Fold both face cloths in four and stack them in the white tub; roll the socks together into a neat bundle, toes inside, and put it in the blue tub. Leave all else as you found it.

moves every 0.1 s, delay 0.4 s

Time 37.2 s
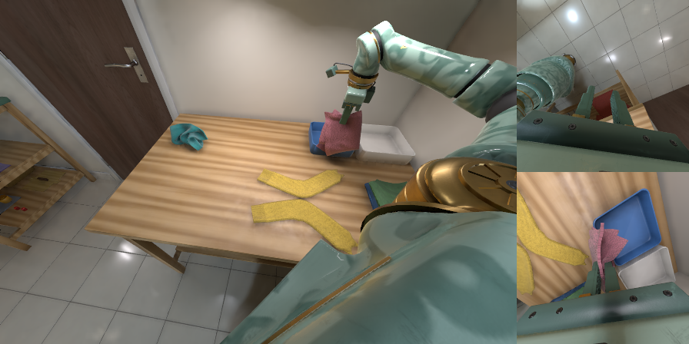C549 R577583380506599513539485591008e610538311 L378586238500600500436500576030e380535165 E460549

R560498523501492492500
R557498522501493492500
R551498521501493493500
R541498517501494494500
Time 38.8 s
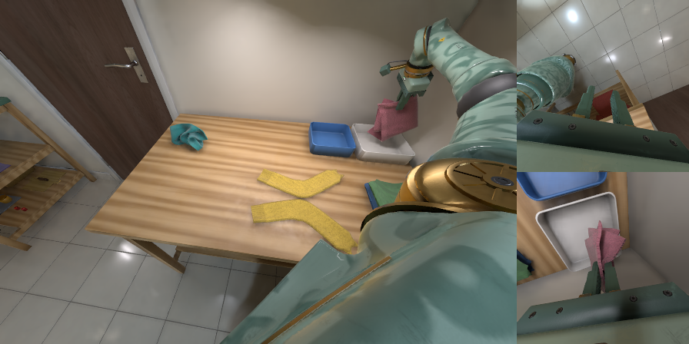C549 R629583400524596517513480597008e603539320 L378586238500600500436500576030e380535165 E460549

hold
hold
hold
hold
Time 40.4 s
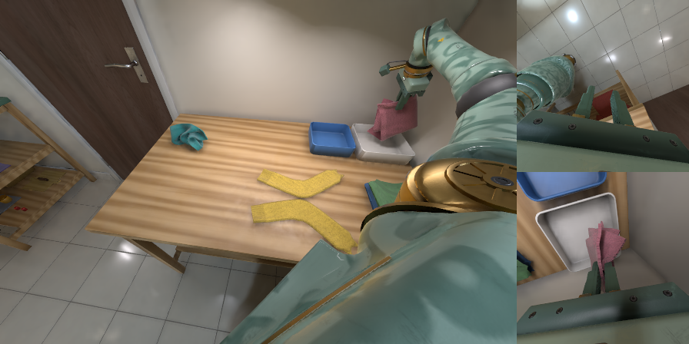C549 R629583400524596517513480597008e603539320 L378586238500600500436500576030e380535165 E460549

hold
R494489497502507502500
R486479495504515505500
R476475491506520508500
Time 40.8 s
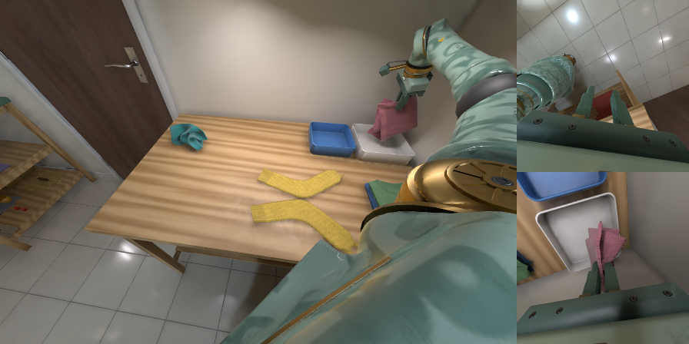C549 R629583400524596517513480597008e603539320 L378586238500600500436500576030e380535165 E460549

R467476488506523509500
R456485483505522508500e513500486
R446496480505519507500e513502485
R441502478504517506500
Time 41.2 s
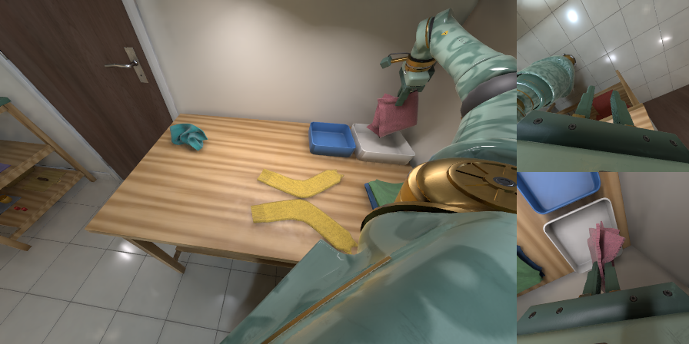C549 R624577399521596517529477593008e604538319 L378586238500600500436500576030e380535165 E460549

R440503477503517507500
R440503477503517507500
R440503477504516507500
R440503477504516507500
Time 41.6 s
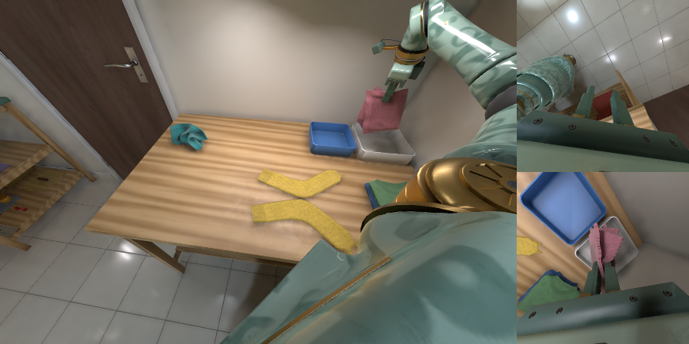C549 R604572391516597520557475578008e609537313 L378586238500600500436500576030e380535165 E460549

R440503477503517507500
R439503478503517507500
R439503478503516507500
R440503478503515506500
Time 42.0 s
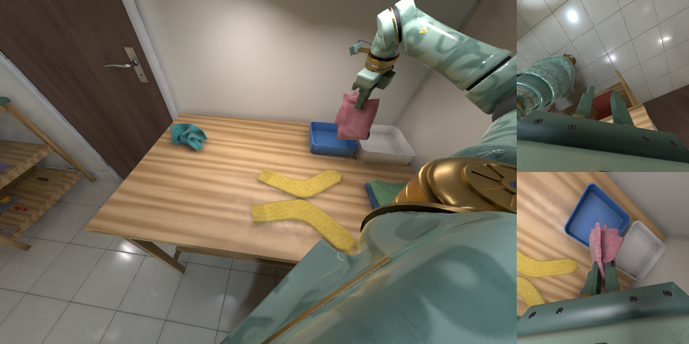C549 R576573380512597522578477558008e611537311 L378586238500600500436500576030e380535165 E460549

R440504478503514506500
R440506478503512505500
R441507478502511504500e467500529
R441507478502510504500
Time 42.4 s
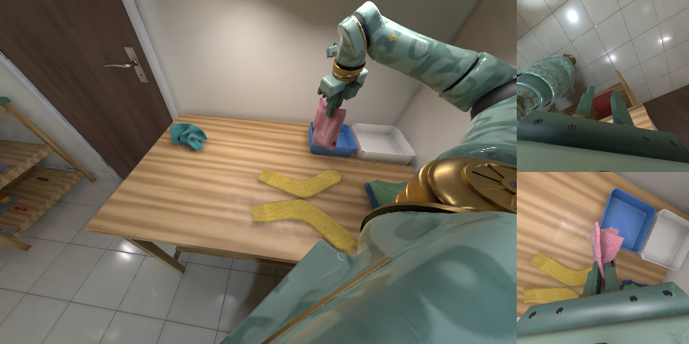C549 R550574371509596525591482536008e604538319 L378586238500600500436500576030e380535165 E460549

R441506478502509504500
R442508478502509504500
R442508478502509504500
R441507478502509504500e445496519
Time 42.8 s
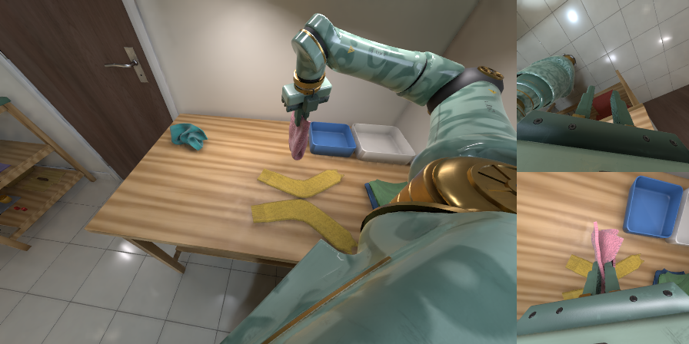C549 R528576362507596527597486522008e594539328 L378586238500600500436500576030e380535165 E460549

R442507478502509504500e444489514
R442506479502509504500e444488509
R443506479502509504500e442491504
R446506480502508504500e443493499
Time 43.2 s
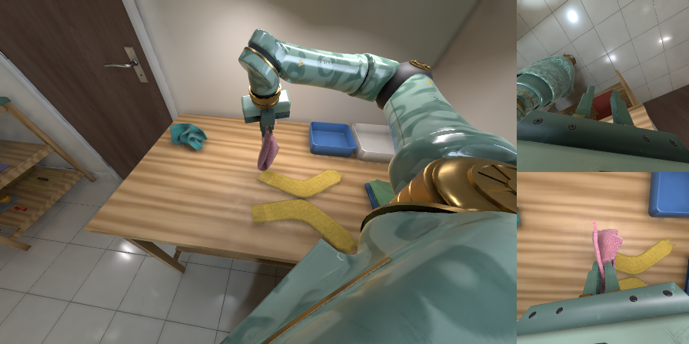C549 R499580352506595529599492507008e567539341 L378586238500600500436500576030e380534165 E460549

R450506481502508504500e447494495
R460505485502506503500
R471503489501504502500
R485501495500502502500
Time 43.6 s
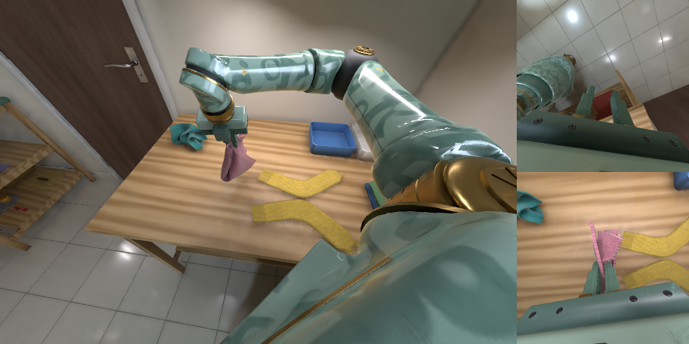C549 R477583343506595531600496495008e547536343 L378586238500600500435500576030e380535165 E460549

R496500499
hold
R501499500500501501500
hold
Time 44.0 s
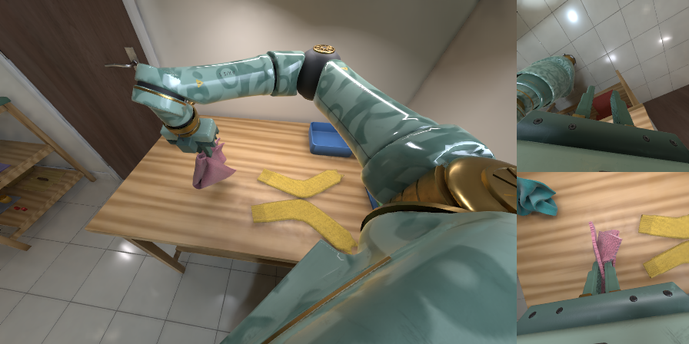C549 R461585337505595532599499487008e527535341 L378586238500600500436500576030e381535165 E460549

hold
hold
hold
hold
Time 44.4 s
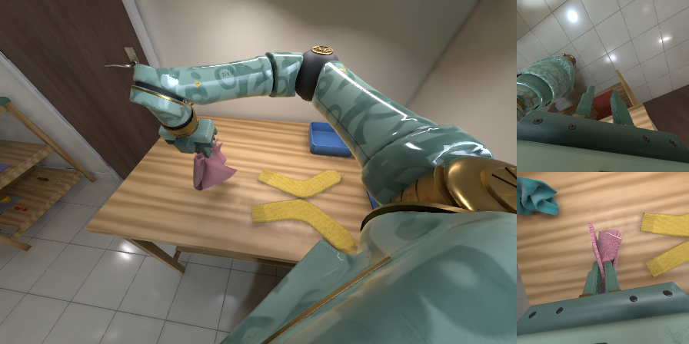C549 R461585338505595532599500487008e528535341 L378586238500600500436500576030e380535165 E460549

R501499500
hold
hold
hold
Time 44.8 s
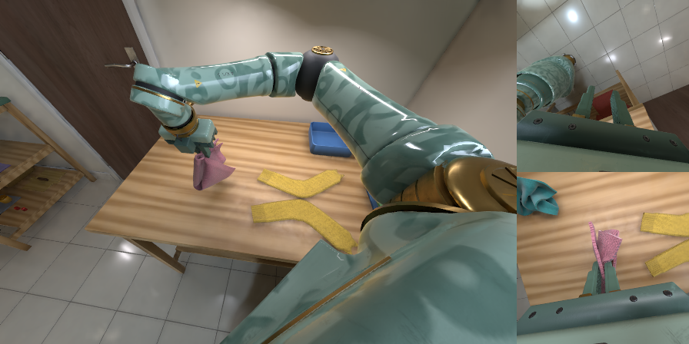C549 R461585338505595532599500487008e528535341 L378586238500600500436500576030e380535165 E460549

hold
hold
hold
hold
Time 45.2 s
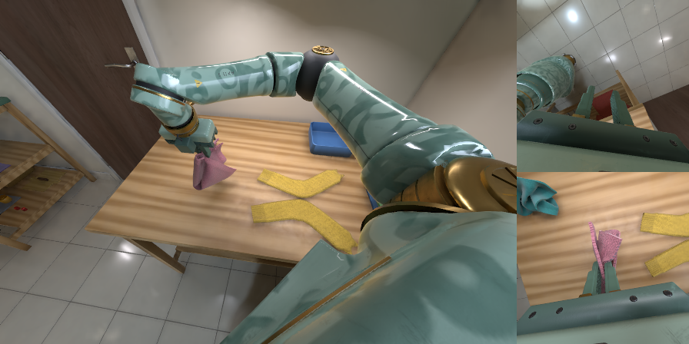C549 R461585338505595532599500487008e528535341 L378586238500600500435500576030e380535165 E460549

hold
hold
hold
hold
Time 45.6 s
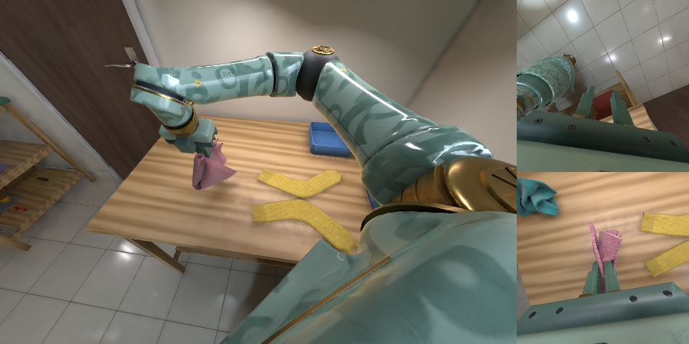C549 R461585338505595532599500487008e528535341 L378586238500600500436500576030e380535165 E460549

hold
hold
hold
R501509499501501501500e502504501
